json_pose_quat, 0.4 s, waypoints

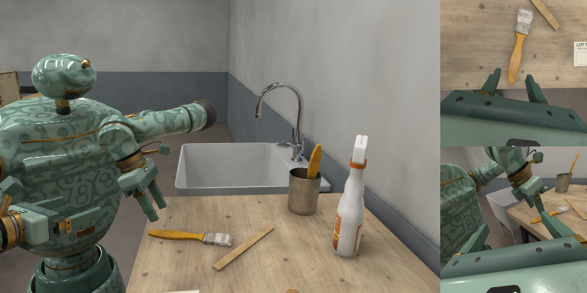R 437 -125 1030, -20 97 -16, 98 21 6, 110. L 489 45 973, 34 23 -91, 55 -84 0, 52. Camera 1047 -358 1356, -63 72 -31, 75 66 1
{"right": {"position": [0.437, -0.125, 1.030], "rotation": [0.492, -0.462, -0.604, -0.424], "gripper": 0.110}, "left": {"position": [0.489, 0.045, 0.973], "rotation": [0.063, -0.936, -0.280, -0.203], "gripper": 0.052}}

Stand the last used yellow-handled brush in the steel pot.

{"right": {"position": [0.437, -0.124, 1.030], "rotation": [0.491, -0.461, -0.605, -0.425]}, "left": {"position": [0.488, 0.045, 0.969], "rotation": [0.066, -0.938, -0.272, -0.206]}}
